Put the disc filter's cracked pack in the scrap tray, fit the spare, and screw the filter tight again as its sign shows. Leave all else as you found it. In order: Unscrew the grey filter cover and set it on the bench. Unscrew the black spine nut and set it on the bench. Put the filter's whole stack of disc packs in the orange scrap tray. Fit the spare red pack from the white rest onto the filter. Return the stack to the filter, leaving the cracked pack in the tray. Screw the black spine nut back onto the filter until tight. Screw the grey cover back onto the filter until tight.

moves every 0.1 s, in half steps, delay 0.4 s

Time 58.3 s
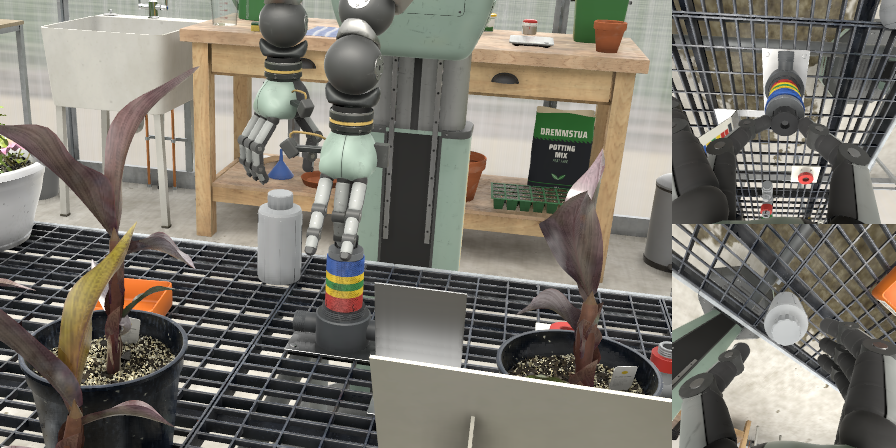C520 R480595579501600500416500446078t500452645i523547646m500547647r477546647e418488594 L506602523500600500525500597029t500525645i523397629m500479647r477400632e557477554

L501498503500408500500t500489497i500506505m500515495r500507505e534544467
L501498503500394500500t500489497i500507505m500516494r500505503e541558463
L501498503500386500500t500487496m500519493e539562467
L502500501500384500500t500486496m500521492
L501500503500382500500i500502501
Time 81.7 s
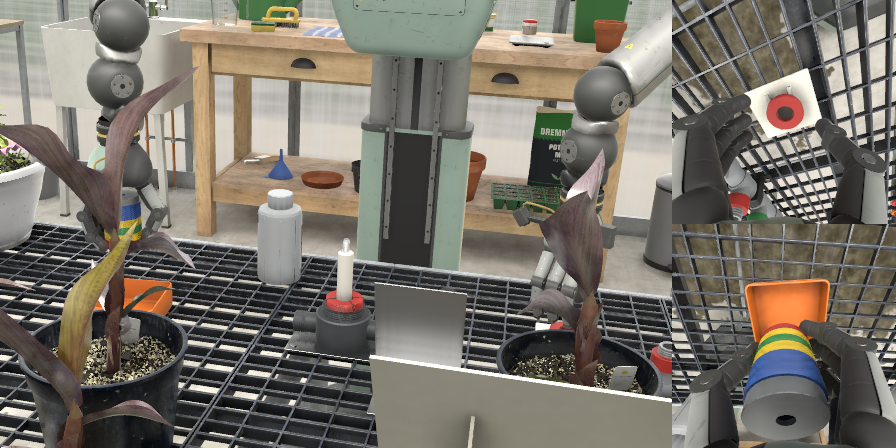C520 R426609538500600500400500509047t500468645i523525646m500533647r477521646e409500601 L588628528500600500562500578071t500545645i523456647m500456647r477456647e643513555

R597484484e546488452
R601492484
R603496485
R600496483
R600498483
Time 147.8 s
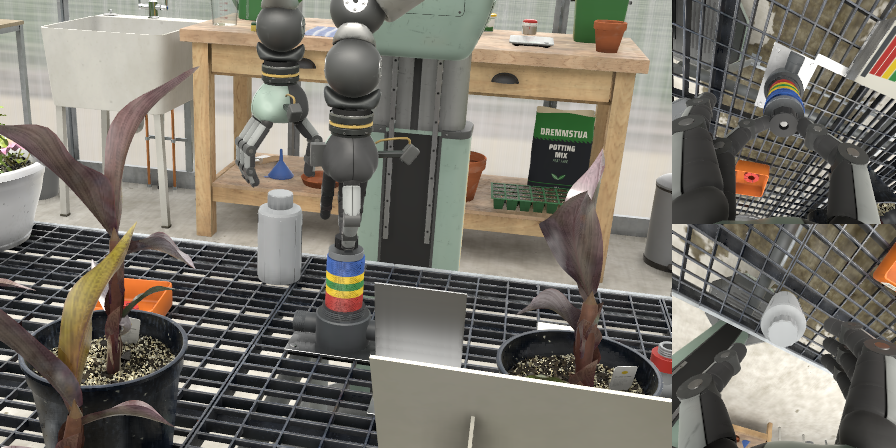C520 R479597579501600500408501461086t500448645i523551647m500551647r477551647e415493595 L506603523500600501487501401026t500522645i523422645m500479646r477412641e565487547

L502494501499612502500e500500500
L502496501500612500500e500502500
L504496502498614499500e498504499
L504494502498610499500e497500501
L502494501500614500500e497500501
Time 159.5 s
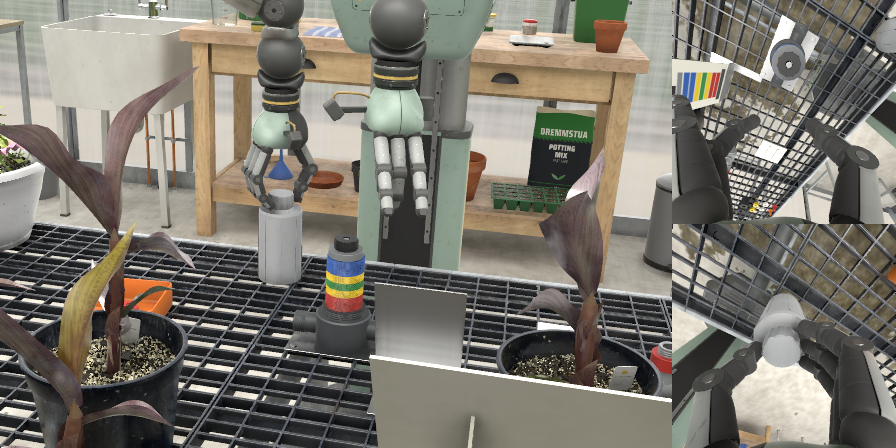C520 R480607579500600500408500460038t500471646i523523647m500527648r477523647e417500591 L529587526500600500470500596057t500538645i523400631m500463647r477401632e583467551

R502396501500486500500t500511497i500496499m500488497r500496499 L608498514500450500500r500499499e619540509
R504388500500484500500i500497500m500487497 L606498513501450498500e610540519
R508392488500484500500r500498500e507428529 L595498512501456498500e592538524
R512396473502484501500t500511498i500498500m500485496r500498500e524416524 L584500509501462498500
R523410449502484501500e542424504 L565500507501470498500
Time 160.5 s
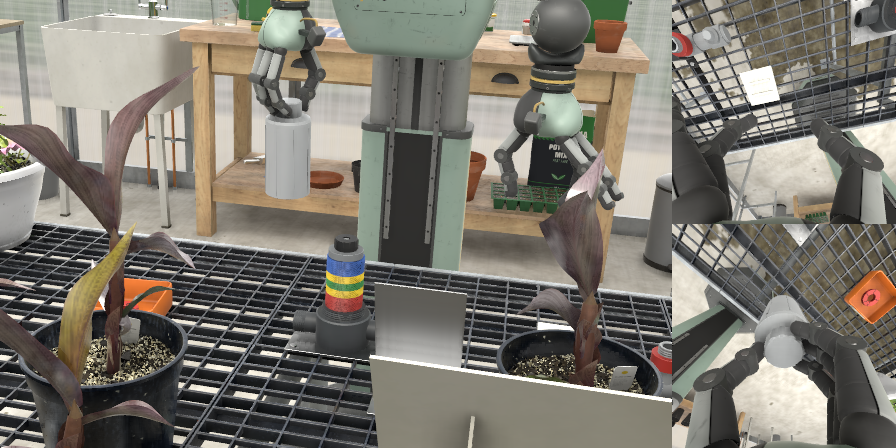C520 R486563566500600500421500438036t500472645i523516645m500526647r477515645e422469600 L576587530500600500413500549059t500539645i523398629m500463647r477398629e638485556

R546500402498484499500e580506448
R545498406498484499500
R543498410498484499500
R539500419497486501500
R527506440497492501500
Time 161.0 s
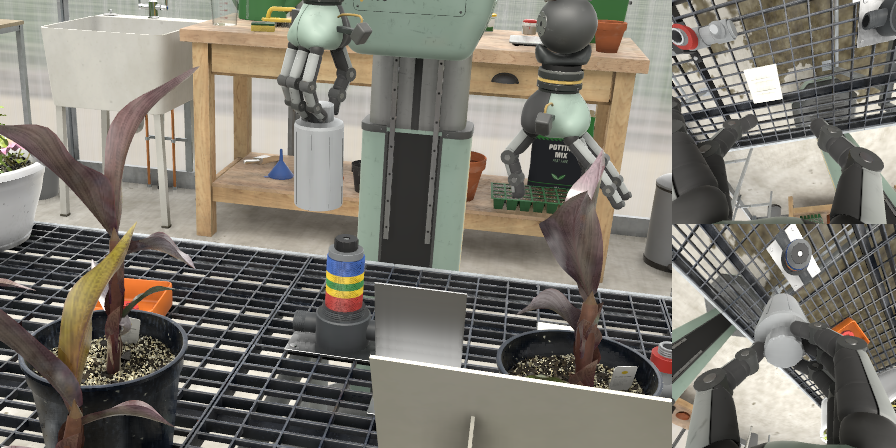C520 R498562541500600501431501428036t500472645i523515645m500526647r477515645e443467586 L576587530500600500413500549059t500539645i523398629m500463647r477398629e638485556

R516510465498496499500
R504508486
hold
L498498504
R500496504498500499500
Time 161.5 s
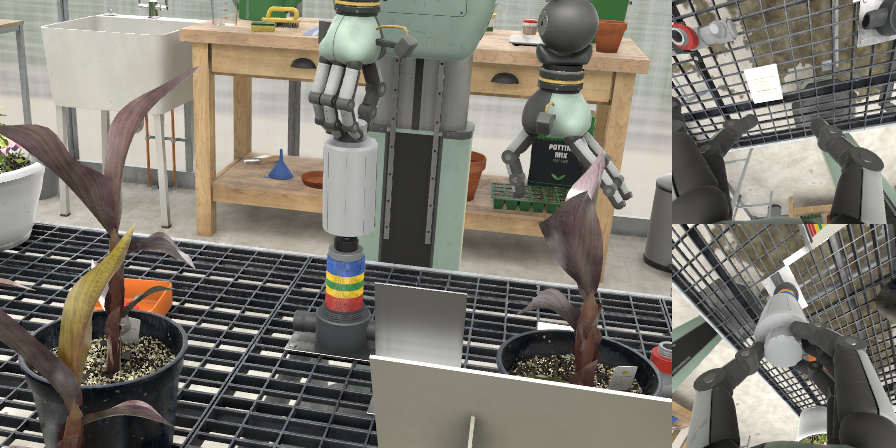C520 R508564522499600501439501421036t500472645i523515645m500526647r477515645e461471577 L577587530500600500413500549059t500539645i523398629m500463647r477398629e638485556

hold
hold
hold
R496498505 L497498503
R493498506 L495498502
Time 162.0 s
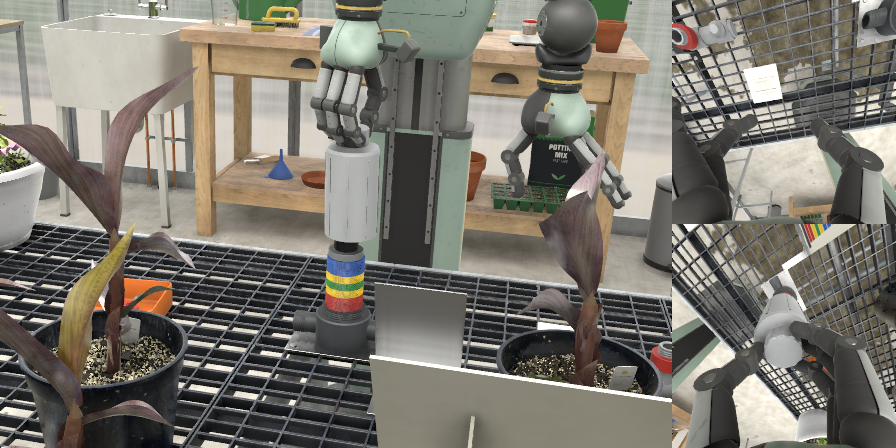C520 R508564522500600500439500421036t500472645i523515645m500526647r477515645e461471577 L576587530500600500413500549059t500539645i523398629m500463647r477398629e638485556

hold
hold
hold
R497514503500494500500
R494532504500486500500t500513496i500497499r500498499
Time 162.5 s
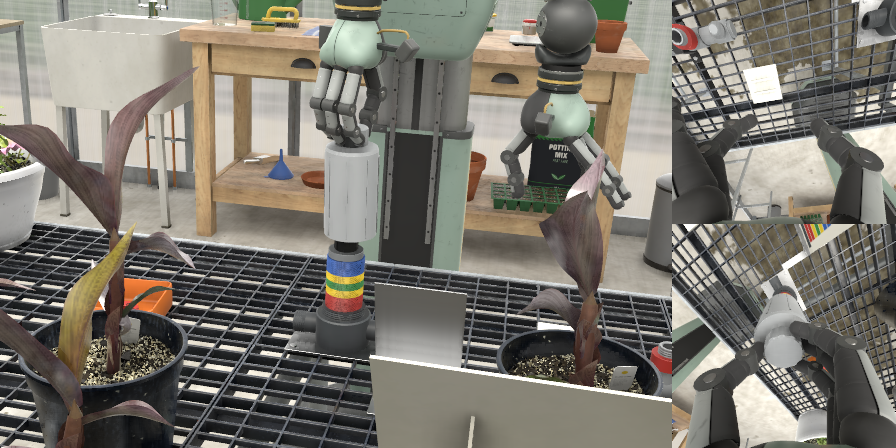C520 R507564522500600500439500421036t500472645i523515645m500526647r477515645e460471577 L576587530500600500413500549059t500539645i523398629m500463647r477398629e638485556

R494556504500474500500m500484495e508520488
R497572501498466499500t500514496i500496499m500483495r500497499e528504491
R499580502498464499500e548488495
R498576505500466500500e560484498
R498558505500472500500e552494497
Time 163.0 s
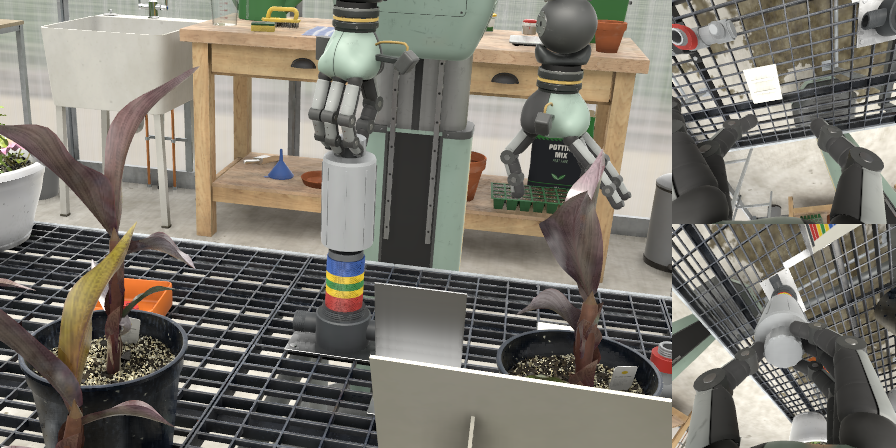C520 R507572522500600501447500415036t500472645i523515645m500526647r477515645e460473576 L576587530500600500413500549059t500539645i523398629m500463647r477398629e638485556

R497540503498480499500e537502497
R497528503499486497500e528502497
R497522503e522506495
R500510504498508499500
R504504506499530502500
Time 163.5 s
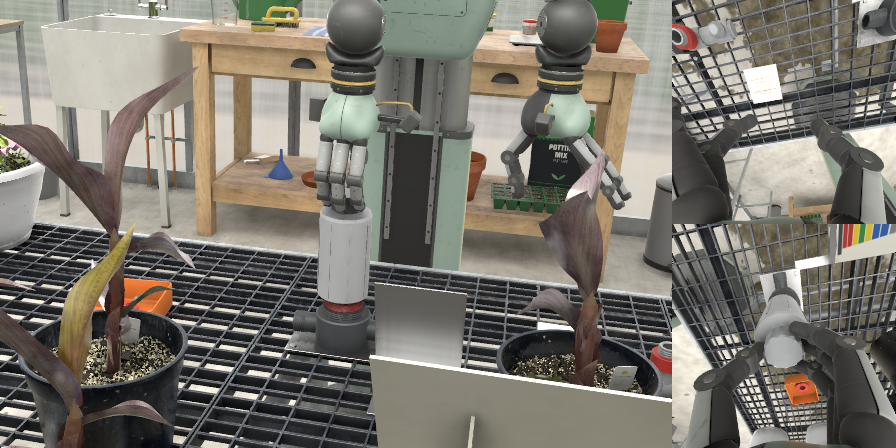C520 R507590522499600500473500404036t500472645i523514645m500526647r477514645e473471575 L576587530500600500413500549059t500539645i523398629m500463647r477398629e638485556

R500502504500560500500
R502502505500584500500e463538485
R502504505500602500500e447558481
R503504503500614500500e445570480
R503504503500618500500
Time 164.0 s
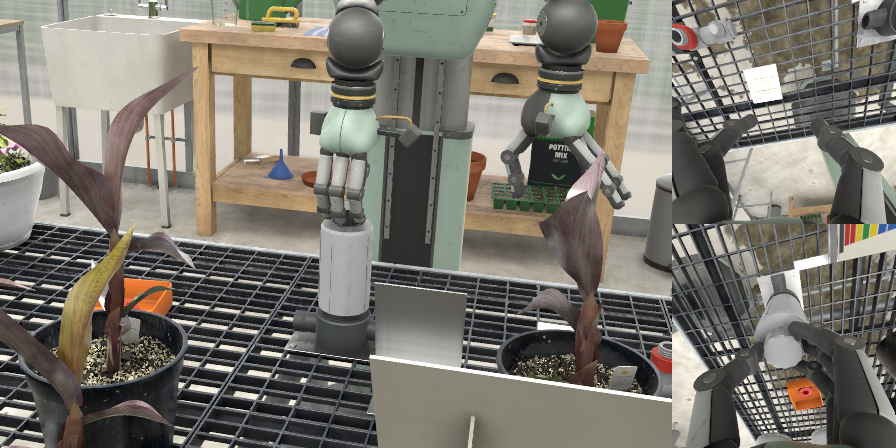C520 R507593522500600500454500411036t500472645i523514645m500525647r477514644e474472575 L576587530500600500413500549059t500539645i523398629m500463647r477398629e638484556

R504504502500620500500
R502504501500620500500
R502504501500618500500
R502504501500620500500
R500504500500618500500e494532493
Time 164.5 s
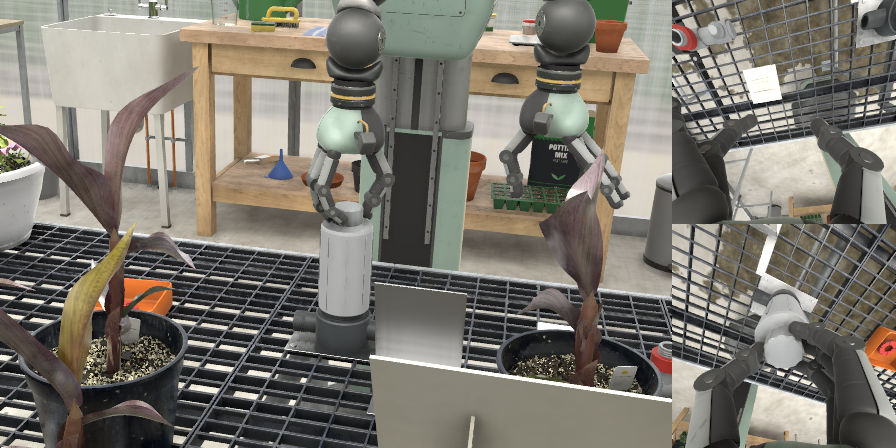C520 R507593522500600500400500494036t500472644i523514645m500526647r477514644e462485571 L576587530500600500413500549059t500539645i523398629m500463647r477398629e638485556

R500504500500620500500
R500504500500622500500
R498504499500618500500
R498504499500620500500e499516497
R497504501499620502500e503502499
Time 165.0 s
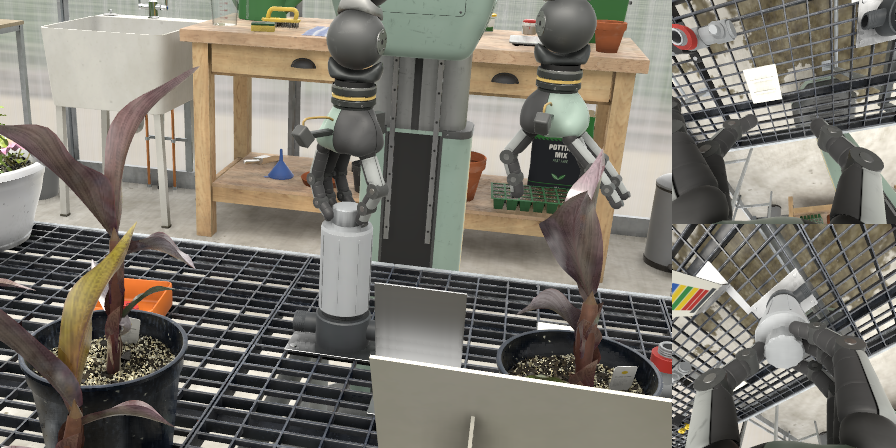C520 R507593522500600500459500591036t500473644i523514645m500526647r477514644e458493570 L576587530500600500413500549059t500539645i523398629m500463647r477398629e638485556

R497504501499620502500t500512497i500496498m500481495e503504499
R497504501500622500500e498510499
R497504503500620500500e500502500
R497504503499618502500
R497504503499620502500e501508498
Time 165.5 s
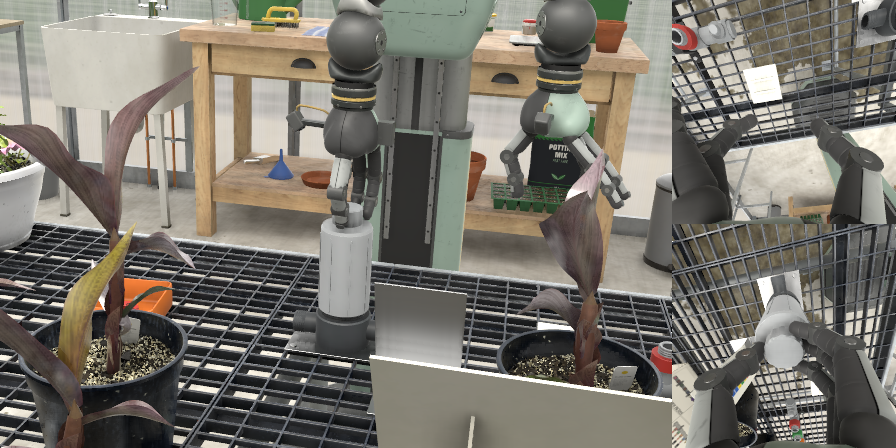C520 R507593522500600500563500577036t500473644i523514645m500526647r477514644e457497569 L576587530500600500413500549059t500539645i523398629m500463647r477398629e638485556

R497504503500620500500e501506498
R498504505500620500500e503502499
R498504505500620500500e503504499
R498504505499620502500e501510498
R499502506500620500500e503508497
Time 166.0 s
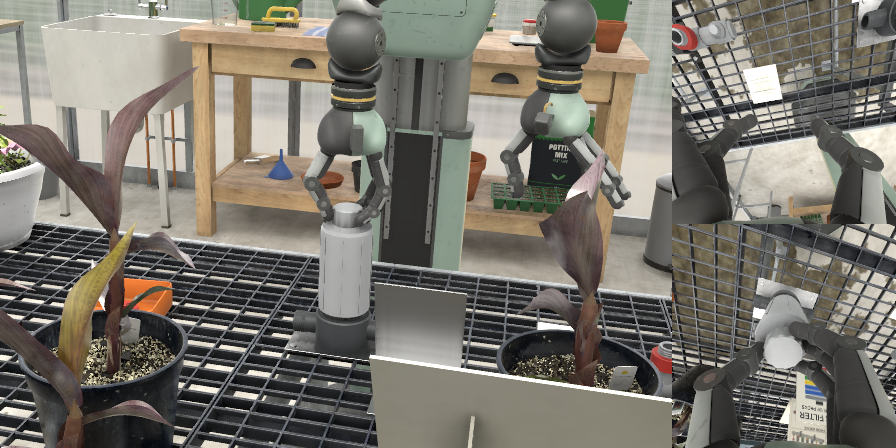C520 R507593522500600500599500489036t500472645i523514644m500525647r477514644e456497569 L576587530500600500413500549059t500539645i523398629m500463647r477398629e638484556

R499502506500620500500e503510497
R499502506500618500500e503514497
R502500505500618500500e503512497
R502500505500596500500
R505500504500574500500e495546496
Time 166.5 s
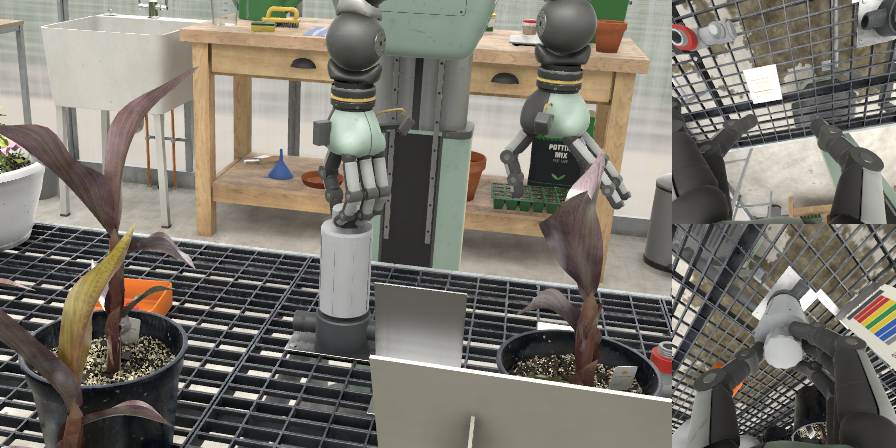C520 R507593522500600500536500407036t500472645i523514644m500525647r477514644e456498570 L576587530500600500413500549059t500539645i523398629m500463647r477398629e638484556

R503500503501548498500e497566497
R503500503501522498500
R503500503
hold
hold
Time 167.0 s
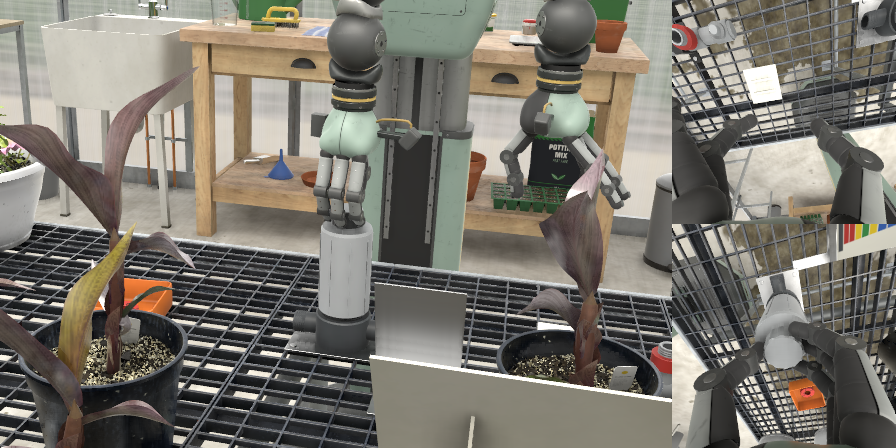C520 R507594522500600500457500410036t500472645i523514644m500526647r477514644e454506569 L576587530500600500413500549059t500539645i523398629m500463647r477398629e638485556

Rt500507499i500498500m500490498
R501500503t500501500i500499500m500499500r500499500
Rt500499500i500501500m500501500r500501500
R502500501501496498500e507494499
R502500501500484500500t500499500i500501500r500502500e507484499 L499498502
R499498502500468500500t500499500i500502500m500501500
R498498504501440498500t500496500i500505500m500504500r500505500
